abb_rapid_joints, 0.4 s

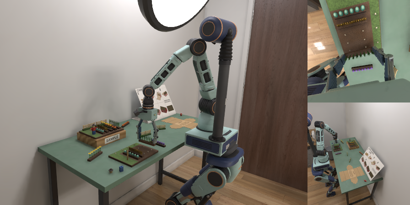R joints -67 17 -18 124 8 40 129, 272 298 72, 0 0 -100, 100 8 0, 99. Torso joints 288. Base. Camera -480 1224 554, 59 -77 -22, -79 -62 3
MoveAbsJ [-67.0,16.8,-18.0,124.1,7.8,40.1,129.2], vmax, fine, tool0;
g_MoveTo 98.5;
Set_torso [287.5];
Set_base [0.0,0.0,0.0];

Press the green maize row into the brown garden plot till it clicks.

MoveAbsJ [-67.7,19.3,-18.1,124.3,9.5,37.6,131.0], vmax, fine, tool0;
g_MoveTo 89.4;
Set_base [-0.1,0.2,0.0];
